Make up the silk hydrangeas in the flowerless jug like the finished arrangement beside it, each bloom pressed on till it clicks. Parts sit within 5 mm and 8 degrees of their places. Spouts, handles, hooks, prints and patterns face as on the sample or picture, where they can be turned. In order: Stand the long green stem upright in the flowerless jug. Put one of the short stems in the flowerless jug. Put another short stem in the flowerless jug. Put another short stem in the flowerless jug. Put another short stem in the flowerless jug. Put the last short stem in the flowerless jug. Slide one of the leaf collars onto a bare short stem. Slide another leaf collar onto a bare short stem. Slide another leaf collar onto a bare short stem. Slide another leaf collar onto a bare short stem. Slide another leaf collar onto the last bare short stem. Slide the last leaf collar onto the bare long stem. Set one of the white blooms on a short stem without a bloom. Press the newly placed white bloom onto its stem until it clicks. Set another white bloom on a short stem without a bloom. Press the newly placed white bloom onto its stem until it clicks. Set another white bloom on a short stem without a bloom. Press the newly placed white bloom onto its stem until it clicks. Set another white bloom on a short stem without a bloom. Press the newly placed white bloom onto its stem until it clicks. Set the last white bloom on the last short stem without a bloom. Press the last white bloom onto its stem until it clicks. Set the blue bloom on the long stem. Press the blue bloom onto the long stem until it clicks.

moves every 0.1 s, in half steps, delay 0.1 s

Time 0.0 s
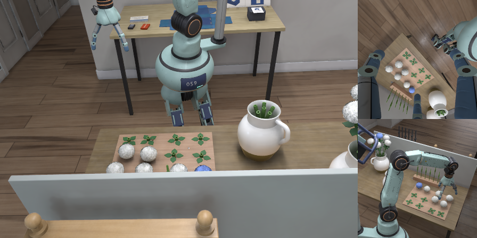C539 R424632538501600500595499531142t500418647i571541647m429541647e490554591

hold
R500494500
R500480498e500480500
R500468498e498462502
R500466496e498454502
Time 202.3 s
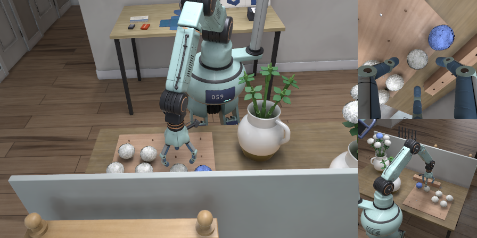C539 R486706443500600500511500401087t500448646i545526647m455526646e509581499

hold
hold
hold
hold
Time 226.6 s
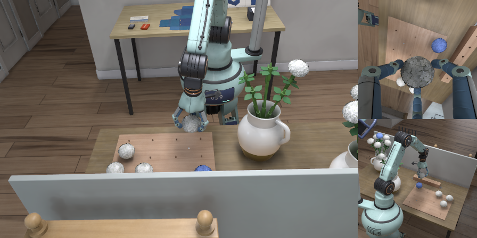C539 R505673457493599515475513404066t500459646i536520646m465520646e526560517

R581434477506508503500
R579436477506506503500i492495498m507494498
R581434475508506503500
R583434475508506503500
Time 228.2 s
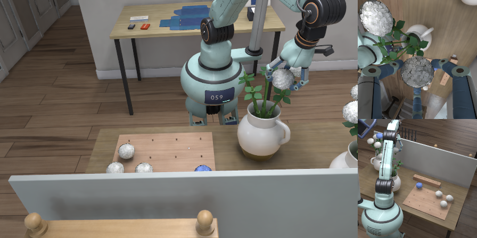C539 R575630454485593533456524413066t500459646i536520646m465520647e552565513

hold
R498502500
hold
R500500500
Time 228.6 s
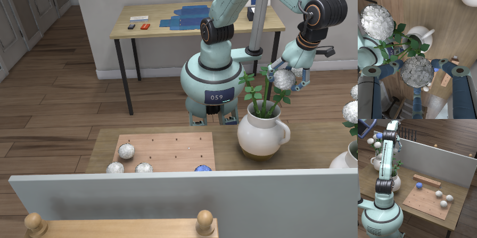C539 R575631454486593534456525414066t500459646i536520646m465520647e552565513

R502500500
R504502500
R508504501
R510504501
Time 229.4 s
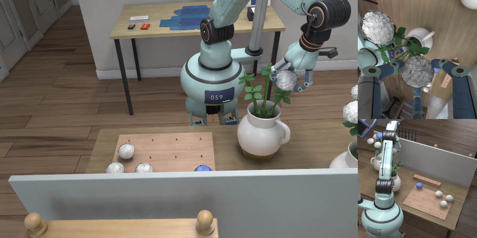C539 R578633455486593535456525414066t500459646i536520646m465520647e554566513

R508504501
R508504501
R510504501500500502500
R510504501
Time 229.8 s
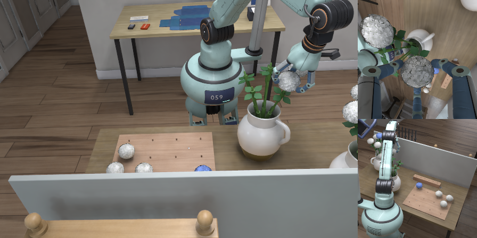C539 R580634455485593535456525414066t500459646i536520646m465520647e555567512

R506506503
R502510504m507495498
R500510504
R498510504
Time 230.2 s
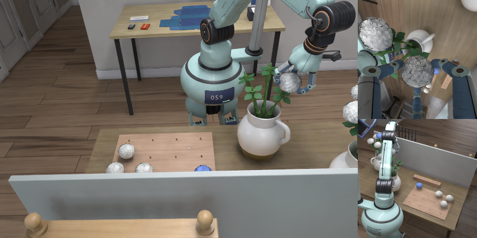C539 R581636456485593535456525414066t500459646i536520646m465520646e555567512

R498508504
R500508504
R500508502
R500506502
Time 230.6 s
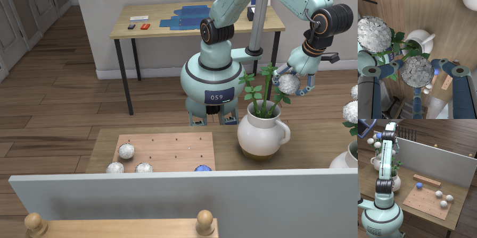C539 R581638456485593535456525414066t500459646i536520646m465520646e555566513

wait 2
Rt500505499i494496499m505496499
Rt500502500i498499500m502499500
Rt500499500i501501500m499501500
Rt500497500i503502500m497502500
Rt500495500i504502500m496502500
Rt500494500i505503500m494503500
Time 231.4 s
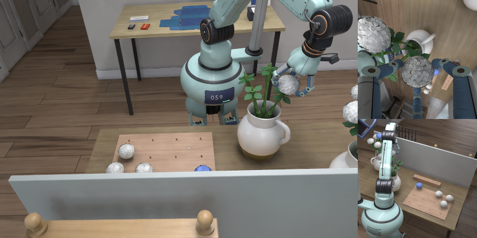C539 R581638456485593535456525414072t500456646i538522647m462522647e555566513

Rt500496500i503502500m496502500
hold
Rt500501500i499500500m501500500
R500494498m501500500
R500490496t500506500i495497500m505497500
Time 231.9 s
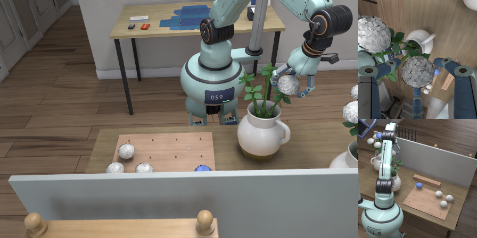C539 R581638456485593535456525414079t500452646i541523647m459523647e555566513

R500492496t500512500i489494500m510494500
Rt500502500i498499500m502499500
Rt500510498i486492497m514492497
Rt500523493i471483488m529483488
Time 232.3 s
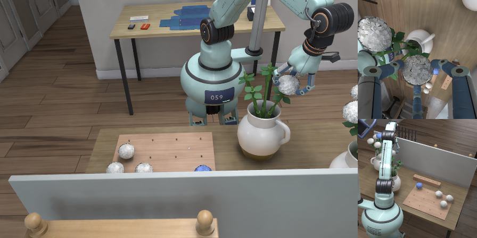C539 R581636456485593535456525414065t500459646i535520647m465520647e555567513

Rt500537484i457475474m543475474
Rt500538483i456475472m544475472
R500506502
R499514506t500535484m542476473
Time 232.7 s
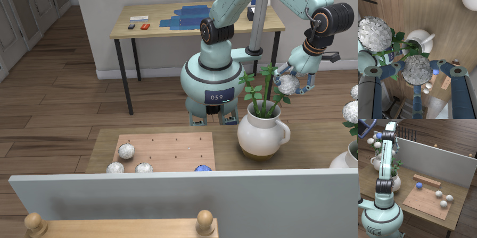C539 R581636456485593535456525414057t500463645i532518646m469518646e555567513

R497518508i458476473
R497524510t500534485m541476474
R495530509502500500500m542475473
R495534511
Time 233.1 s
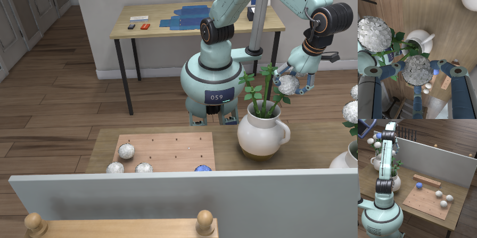C539 R581637456485593534456524414057t500464645i532519645m469519645e555566513

R495534511t500535484
R497532510
R497526506
R500516504
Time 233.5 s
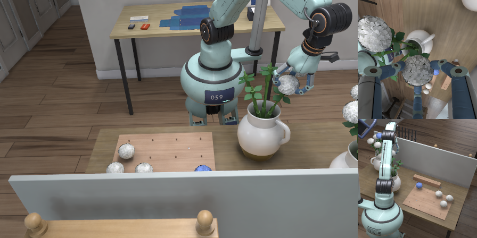C539 R581637456486593534456525414057t500464645i532519645m469519645e555566513

R500506502
R500500500t500527490i465480483m534480483
R500500500t500509498i487493497m512492497
R500500500t500499500i501501500m499500500
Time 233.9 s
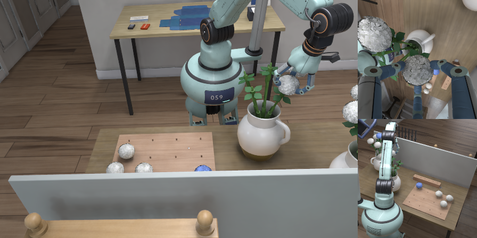C539 R581637456485593535456525414059t500463645i533519646m468519646e555567513

Rt500497500i502502500m498502500
Rt500496500i504502500m496502500
Rt500493500i506503500m493503500
Rt500493501i506503500m493503500
Rt500496501i504502500m495502500
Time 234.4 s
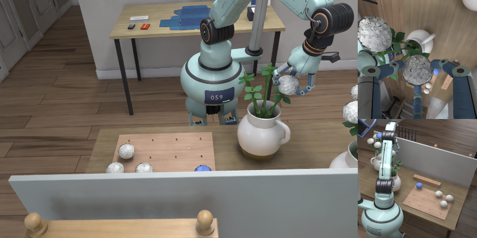C539 R581637456485593535456525414070t500457645i537521646m463522646e555567513

Rt500498501i501501501m498501501
hold
hold
R502488496
R503476490
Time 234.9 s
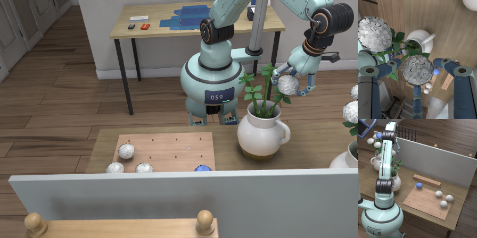C539 R581636456485593535456525414076t500454646i540523647m460523647e555567512

R502460484
R492454481i501500500
R457470485496500500500
R419492491494500497500t500499500
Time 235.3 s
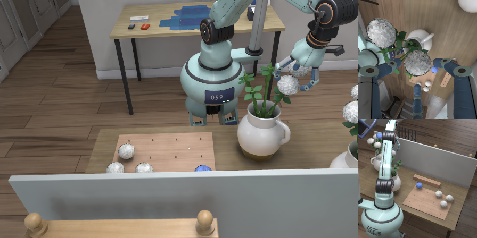C539 R580628452485593534456525414076t500454646i540523647m460523647e554567512

R398504494494500497500i501501500m499500500
R396512496494500497500
R398518496492500497500
R398524498492500497500t500499500
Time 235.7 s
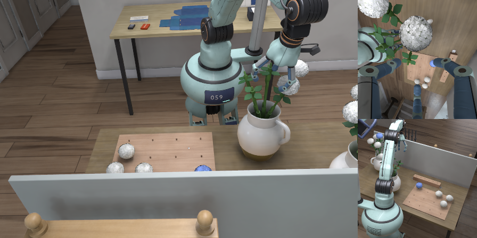C539 R558630451488595530457522413078t500453646i541523647m459523647e544561517

R400534499492500499500
R404542497492500499500t500499500i501501500m499501500
R408550496492500499500
R412558498494500497500t500499500
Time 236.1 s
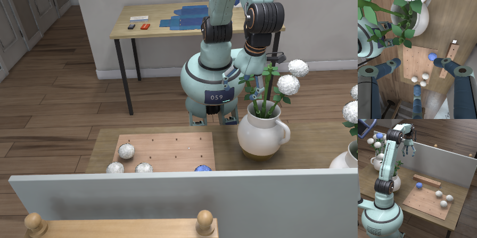C539 R537638450490596524457518412079t500452646i541524647m459524647e536558519

R418564499494498497500
R418566497492498499500t500499500i501500500m499501500
R420566497492500499500
R420566499492500499500t500499500i501501500m499501500
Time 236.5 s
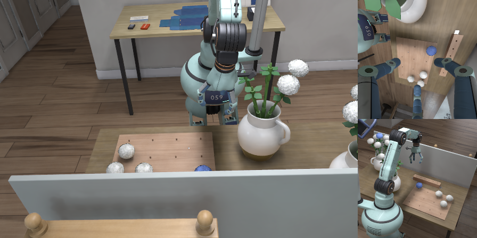C539 R518652449492598520457515411081t500452646i542524647m458524647e529560517

R422568499492500499500
R420570499492500497500t500499500i501501500m499500500
R418568497492500497500
R418566499492500499500t500499500i501500500m499500500
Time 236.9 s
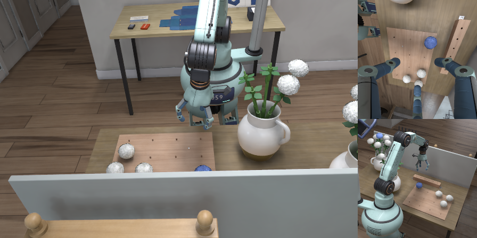C539 R501667449495599515458511410082t500451646i542525647m458525647e521564513

R420568499492500499500i501500500
R422566499492500497500t500499500m499501500
R420566497492500497500i501501500m499501500
R418568497492500499500t500499500i501501500m498501500
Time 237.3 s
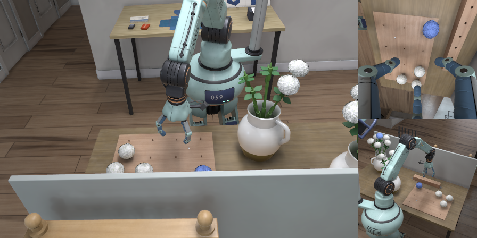C539 R483681448497600509458507410084t500450646i543525647m457525647e511571507

R420568497492500499500
R420566499492500499500t500499500i501501500
R420568499492500497500
R424566497492500497500i501500500
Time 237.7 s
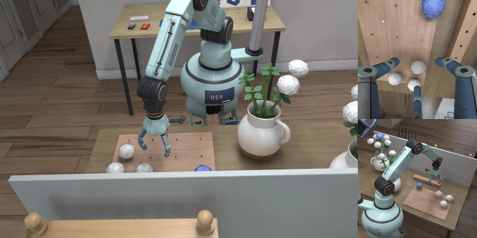C539 R465696447499600504458503409086t500449646i544526647m456526647e500582502

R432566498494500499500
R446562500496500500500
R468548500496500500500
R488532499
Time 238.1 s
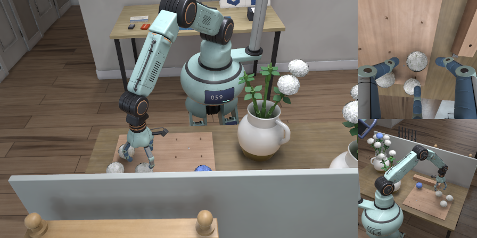C539 R452710446501600501458501409086t500449646i544526647m456526647e490592499

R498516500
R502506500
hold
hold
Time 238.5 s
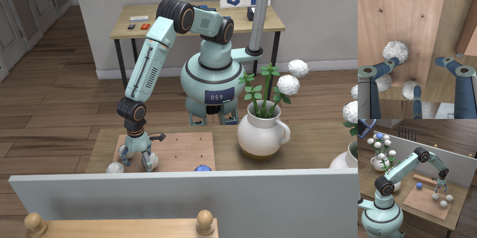C539 R451713446500600500458500409086t500449646i544525647m456526647e490594499

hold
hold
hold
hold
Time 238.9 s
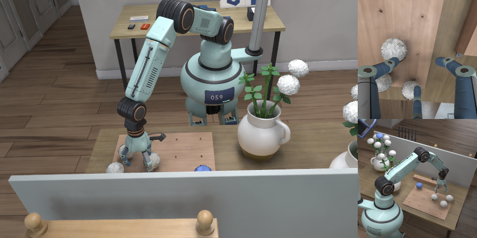C539 R451713446500600500458500409086t500449646i544525647m456526647e490594499

R495492509500496500500
R489484523500490500500
R481476544500480500500
R475476564500472500500
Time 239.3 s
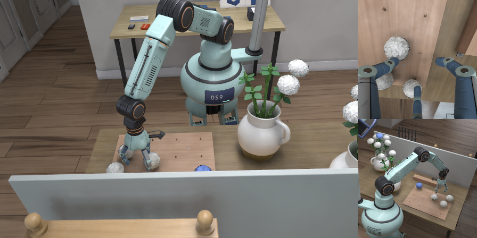C539 R450711450500600500463500407086t500449646i544525647m456526647e489590502

R470496571502470500500
R470518569502470500500
R478526550502476500500
R489520529500486500500
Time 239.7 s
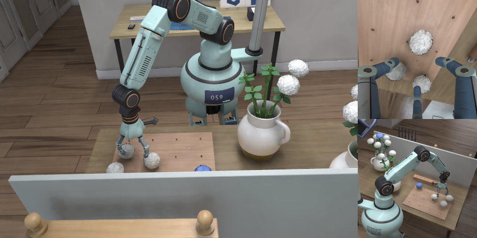C539 R443712464500600500484500401086t500449646i544525647m455526647e485586507

R494512513
hold
hold
hold
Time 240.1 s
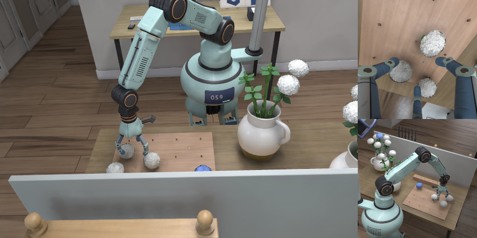C539 R442714467500600500488500401086t500449646i544525647m456526647e484587508

R507496495
R517494492
R533494490502500502500
R548494489
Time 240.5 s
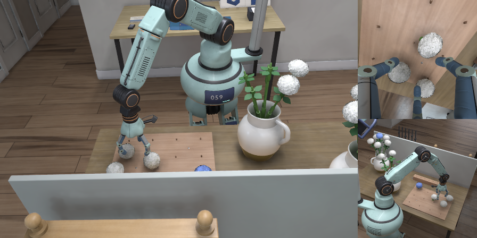C539 R446713465500600500488500401087t500449646i544525647m455526647e487586507

R555498490500498500500
R553502492500498498500
R539504492500500498500
R525504495
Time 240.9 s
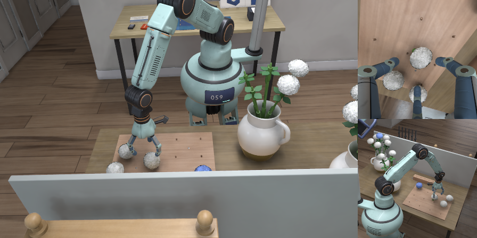C539 R457713464500600501488501401087t500449646i544525647m455526647e492583505

R510502497
hold
hold
R499502492508498499500t500499500
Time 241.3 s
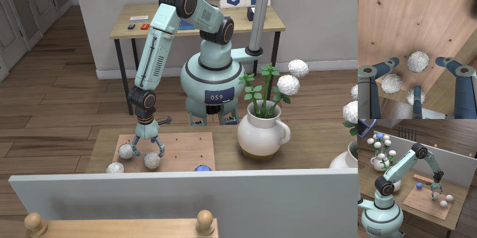C539 R458713463500600500488500401087t500449646i544525647m455526647e493583505

R498502484519494496500
R496502479527490495500
R495502477531490493500i501501500m499501500
R495502477531490493500
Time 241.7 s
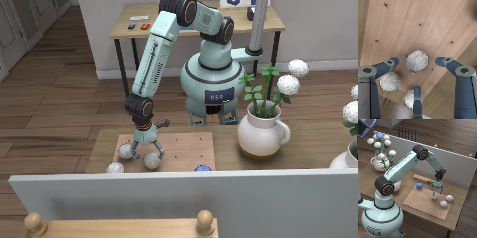C539 R458713460503598518495519402087t500448646i544526647m455526647e492592499

R495504475531490491500
R495504475531490491500
R497504477531490489500t500499500i501500500
R496506479531490489500
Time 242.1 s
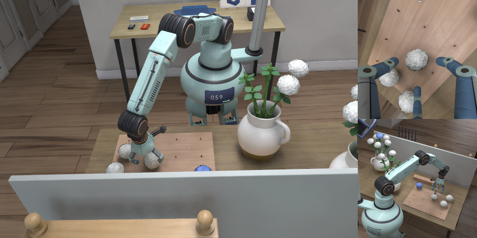C539 R457714455507591541504541409088t500448646i545526647m455526647e490609491

R496510483529490491500
R499516494521492494500
R502520504510496497500
R503512506
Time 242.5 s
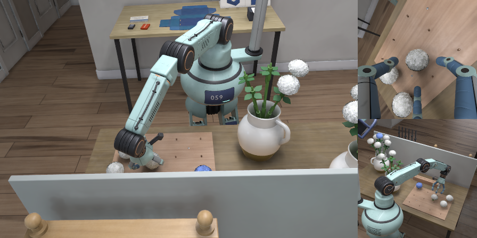C539 R456716454509583555511555417089t500447646i546526647m455526647e489628488

R502504504500500498500
hold
hold
R500508504
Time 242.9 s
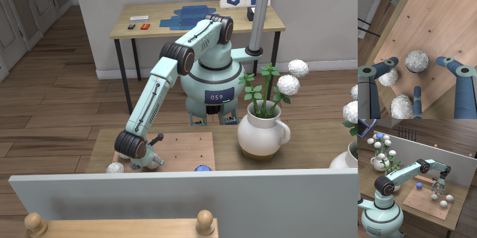C539 R457717454509583556512555417089t500447646i546526647m455526647e489628488

R501514508t500502500i499499500m501499500
R502524514t500505500i494497500m506496500
R504530521t500503500i497499500m502498500
R503536525t500504500i495498500m505497500
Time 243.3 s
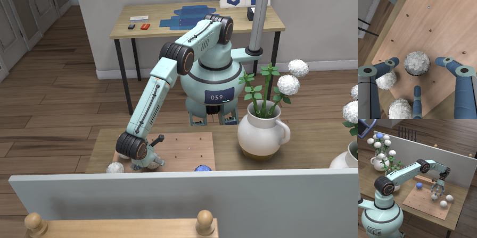C539 R457722458509583556512555417082t500451646i542524647m458524647e489627488

R503534523t500501500i499500500m500501500
R504528519m500501500
R503516512i501500500m499501500
R501508506
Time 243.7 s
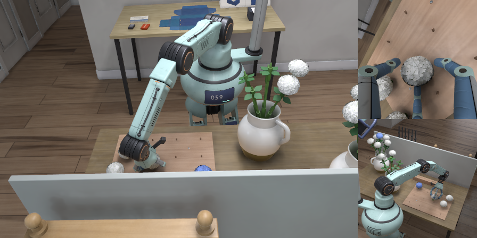C539 R458728462509583556512555417080t500452646i541524647m458525647e489627488

hold
hold
Rt500505500i496498500m504497500
hold
Rt500505500i496498500m504497500
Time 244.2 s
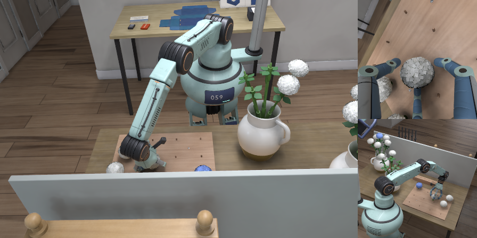C539 R458728462509583556512555417075t500455646i539523647m461523647e489627488

Rt500505500i496497500m504497500
Rt500505500i496497500m504498500
Rt500505500i495497500m505498500
Rt500505500i495498500m505498500
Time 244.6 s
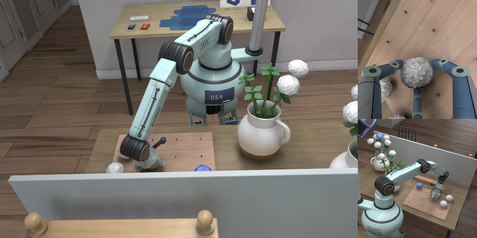C539 R458728462509583556512555417066t500460646i536520647m464521647e489627488

Rt500502500i497498499m503498499
Rt500505499i493496498m507495498
Rt500508498i488493497m512493497
Rt500509498
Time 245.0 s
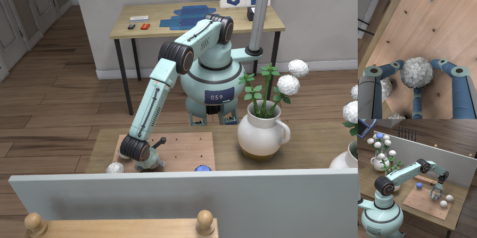C539 R458728462509583556512555417063t500461647i534519646m465520646e489627488

hold
hold
hold
Rm511493497
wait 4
R500494500
R500486500
R500476500
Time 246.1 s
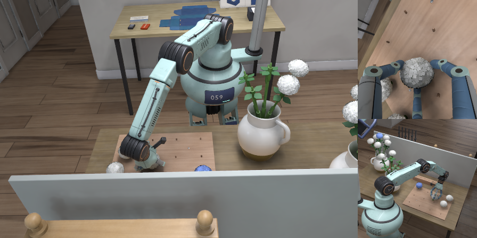C539 R458727462509583556512555417063t500461646i534519646m465520646e489626488

R500466500
R500462500
R500462500
R500474500
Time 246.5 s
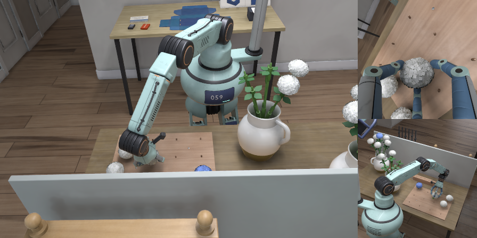C539 R458720462509583555512554417063t500461646i534519646m465520646e489619489

R500484500
R500492500
hold
hold
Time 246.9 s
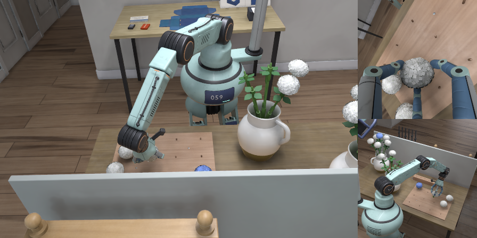C539 R458717462509583556512555417063t500461646i534519646m465520646e489618489

hold
R504500498490496499500
R508500499480492498500
R510500501472490497500
